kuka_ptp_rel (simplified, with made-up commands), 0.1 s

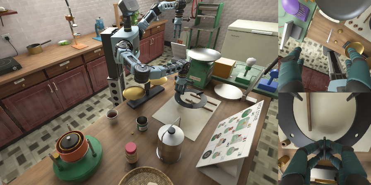R joints 74 51 -81 95 79 -87 158, 505 -247 126, 1 0 -100, -42 -91 0, 0, tips 19 -8 130, 19 8 130, -19 8 130, -19 -8 130. L joints 140 41 -114 97 -53 98 -40, 435 183 418, 0 0 -100, 0 -100 0, 112, tips 19 66 131, 19 -66 131, -19 -66 131, -19 66 131. Torso joints 750. Base. Camera 449 -1170 815, -22 76 -61, 97 24 -5

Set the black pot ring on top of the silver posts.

R: PTP_REL {A1 -0.21, A2 5.86, A3 1.24, A4 5.10, A5 1.57, A6 -0.33, A7 2.79}
